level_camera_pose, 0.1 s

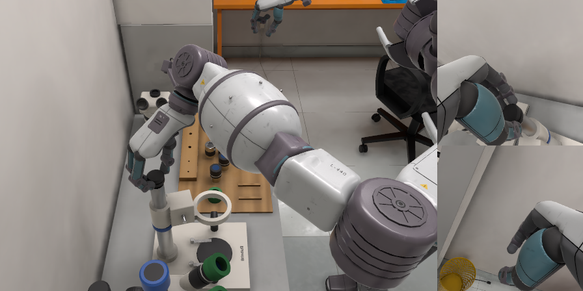R 164 840 1470, -18 98 3, -97 -18 16, 15, tips 22 33 154, 23 83 155, 9 55 93. L -138 700 624, -2 100 -2, 70 3 71, 30, tips 22 -34 153, 33 -83 154, 9 -84 154. Base. Camera 1893, 0 70 71, 100 0 0
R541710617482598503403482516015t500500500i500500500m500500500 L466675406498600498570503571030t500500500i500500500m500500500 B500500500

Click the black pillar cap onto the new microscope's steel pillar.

L466676406499600498570502571015t502474492i498512497m500512496
